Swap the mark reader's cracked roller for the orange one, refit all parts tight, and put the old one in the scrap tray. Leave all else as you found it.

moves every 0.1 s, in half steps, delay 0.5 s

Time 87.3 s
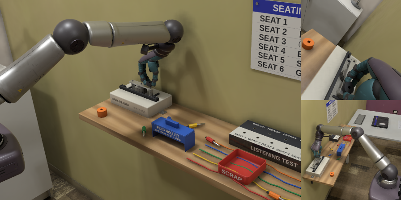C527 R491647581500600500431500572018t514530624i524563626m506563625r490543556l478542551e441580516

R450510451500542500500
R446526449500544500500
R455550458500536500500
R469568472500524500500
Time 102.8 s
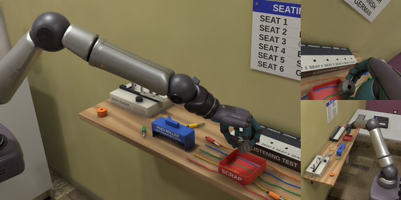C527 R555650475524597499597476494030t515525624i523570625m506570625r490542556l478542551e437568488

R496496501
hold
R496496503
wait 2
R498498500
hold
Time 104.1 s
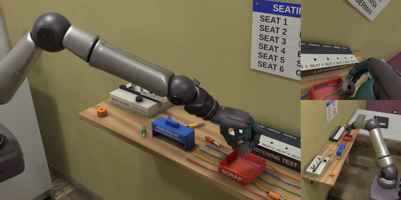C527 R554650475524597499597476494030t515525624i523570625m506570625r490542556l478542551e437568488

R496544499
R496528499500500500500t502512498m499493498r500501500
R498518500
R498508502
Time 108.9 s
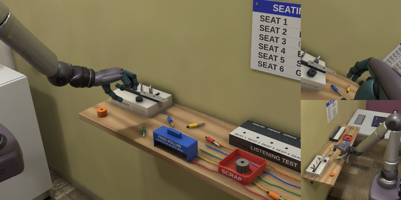C527 R468639548545588518577452543045t515517625i524577625m506577625r490540566l478539560e383537491

R458580541483482524500
R479582519485490518500
R493566509488496513500
R498540502
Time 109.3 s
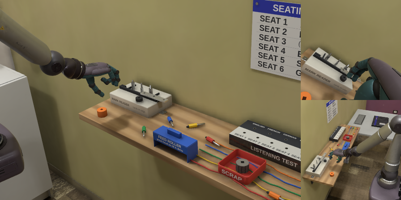C527 R451641562527594521570466563045t515517625i524577625m506577625r490540566l479539560e378536491

hold
hold
hold
hold
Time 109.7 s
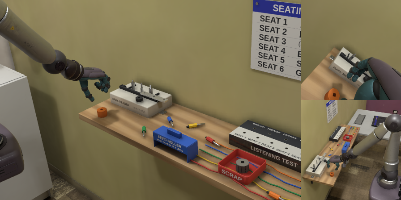C527 R444652568513598514566481572045t515517625i524577625m506577625r490540566l479539560e389538496

hold
hold
R501498496
hold
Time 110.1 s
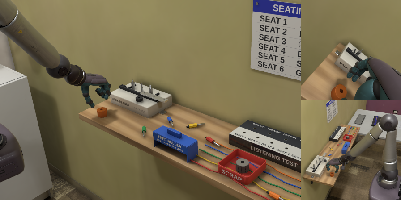C527 R444656568511599512566483573045t515517625i524577625m506577625r490540566l479539560e391539498

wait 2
R500500498
R502502500497498504500
R504506503493496507500
R509514505486496512500
R511522509482494516500
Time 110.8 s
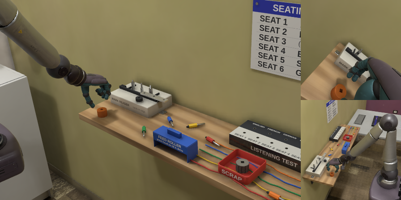C527 R444656568511599512566483573045t515517625i524577625m506577625r490540566l479539560e391539497

R509532509482494516500
R507540507486496512500
R504540503491498507500
R502536500
R498524498
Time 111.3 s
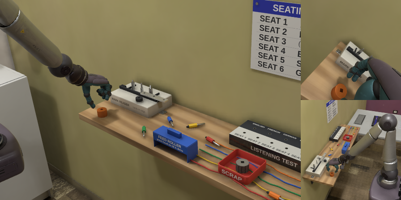C527 R445658569507599508566489575045t515517625i524577625m506577625r490540566l479539560e393539500

hold
hold
hold
hold
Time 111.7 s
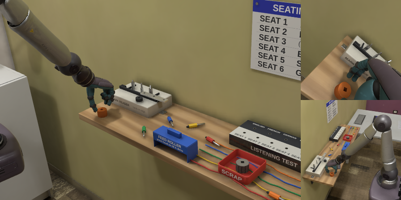C527 R446664570500600500565500576045t515517625i524577625m506577625r490540566l479539560e398542506

Rt500505500i500495500m500495500
hold
Rt500505500i500495500m500495500
Rt500505500i500495500m500495500
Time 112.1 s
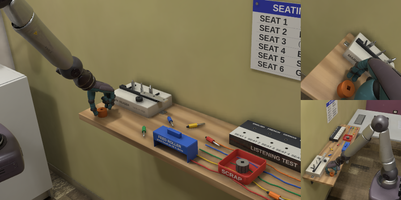C527 R446666570500600500564500576045t515517625i524577625m506577625r490540566l479539560e399542506

Ri500495500m500495500
Rt500501500i500494500m500495500
Rt500504499i500498499m500499499
Rt501510498i499497499m500498499r500500498l500500498
Rt501517496i499495498m500496498r500500497l501500497
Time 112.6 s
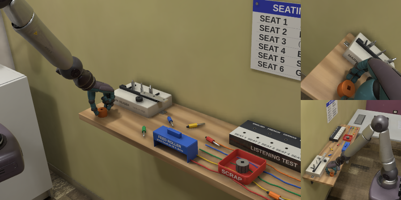C527 R446666570500600500564500576034t515522625i524571625m506571625r490540566l479539560e399542506

Rm500494498r500500497
R500492498i499492498m500493498r500500497l501501497
R500478498r500500497
R502452498502500500500r500500497l500500498
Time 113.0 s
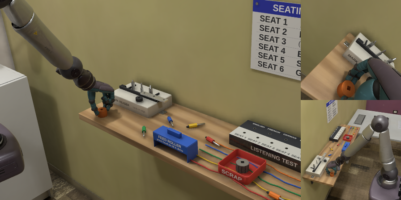C527 R446666570500600500564500576031t515522625i524568625m506568625r490540566l478539560e399542506

R504422499m499493498r500500497l500500498
R513396506507502495500
R530380514514506488500r500501497l500501498
R549388525521510479500
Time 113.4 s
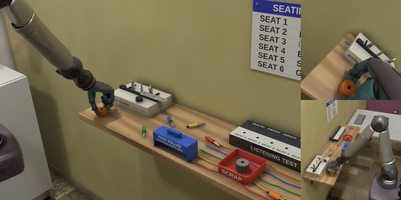C527 R446666570500600500564500576029t515525624i524569625m507569625r490540562l479540556e398542506

R568408533528512473500
R583434543527514475500r499501499l500501499
R596456549520516483500
R602470554509518493500
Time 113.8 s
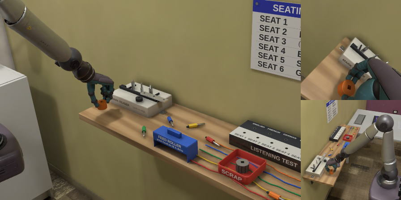C527 R447654570501600502565498576029t515525624i524569625m506568625r490540559l479540553e389538500

R594484551497516506500r500502499e518520595
R581492545488514515500e510526608
R571498542483512520500e512532608
R569508539479512523500e524542610
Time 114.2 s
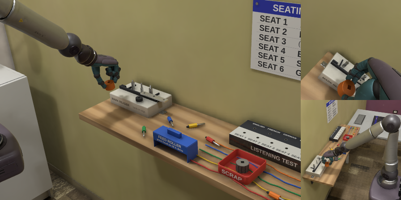C527 R458640576514598515568479570029t515525624i524569625m506568625r490541557l478541552e388538499

R564518535477510523500e535550599
R547530524484508518500e535544573
R527532512491504511500
R510524503
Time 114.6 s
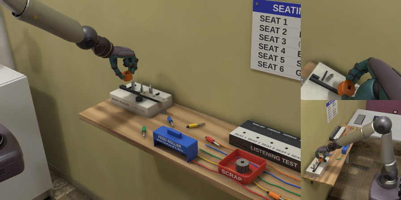C527 R473638584512598512575483564029t515525624i524569625m506568625r490543556l478542551e391542515

hold
hold
hold
hold
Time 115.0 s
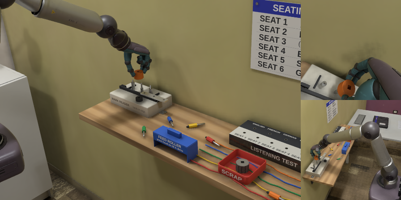C527 R482641590500600501579499561029t515525624i524569625m506568625r490543556l478542551e396549528

R497502496501500496500
R497508496
R497512496499502496500
R498516498
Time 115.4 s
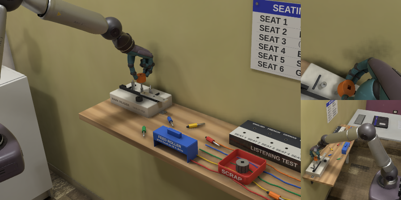C527 R483643590499600500579500561029t515525624i524569625m506568625r490543556l478542551e397549528

R498522498
R498526498
R498530498
R501530496
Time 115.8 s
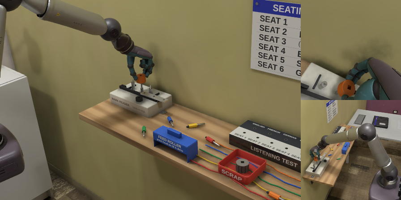C527 R482644590501600500579499561029t515525624i524569625m506568625r490543556l478542551e397549529

R501530496
R501526496
R498524498
R498522500
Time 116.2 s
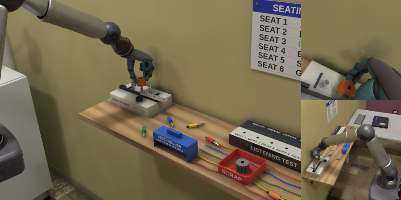C527 R482648590501600500580499560029t515525624i524569625m506568625r490543556l478542551e398550530

hold
R500508498
hold
hold
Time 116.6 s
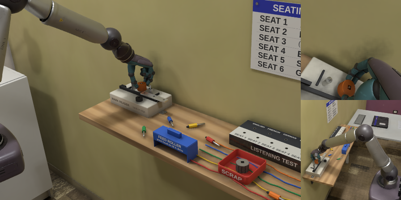C527 R482653590501600500580499560029t515525624i524569625m506568625r490543556l478542551e400552531

hold
hold
Rt501507499i500496499m500497499
R498498498t499500500i500499500m500499500
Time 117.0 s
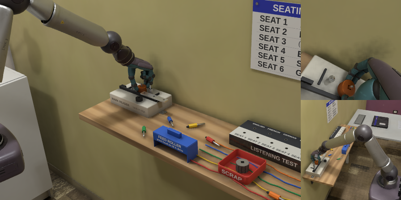C527 R482655590501600500580499560029t515525624i524569625m506568625r490543556l478542551e401552532

Rt500498500i500502500m500502500
Rt500496500i500504500m500504500
Rt500496500i500505500m500505500
Ri500503500
Ri500502500r500499502l500498504
Rm500501500r500498506l500499503
Rr500499504l501497504
Rr500498506l501499504
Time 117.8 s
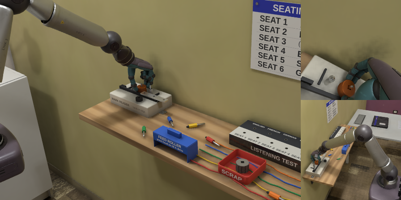C527 R482655590501600499580499560035t515521624i524572625m506571625r490543556l478542551e400552532

R500492498r500499505l501499504
R500482498
R501460496r500500502
R503436492502498500500l500500501
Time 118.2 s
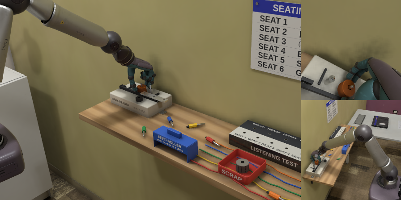C527 R482655590501600500580499560040t515519624i524575625m506574625r490542560l478540554e400552532

R516430474502494500500
R538448444500488500500
R560472415500482502500
R574488399500478502500
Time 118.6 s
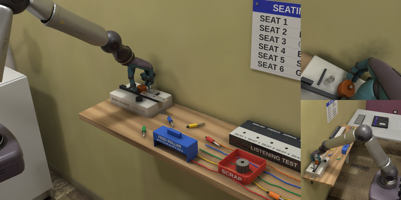C527 R482654590501600500580499560041t515519624i524575625m506575625r490540565l479539559e400552531

R572504399502478502500
R562522413502482502500
R543536437502486502500
R525538463
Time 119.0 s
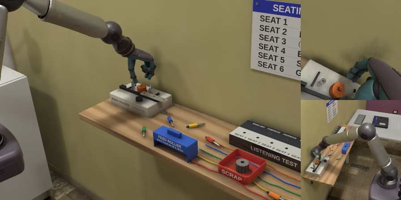C527 R485645585502600500577499563041t515519624i524575625m506575625r490540566l479539559e401549524

R511532481500496500500
hold
R498508498
hold
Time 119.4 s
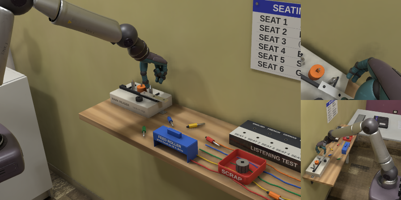C527 R496646571500600500570500571041t515519624i524575625m506575625r490540566l479539559e412550513

hold
hold
R498510498t500506500i500495500m500495500
R496522497
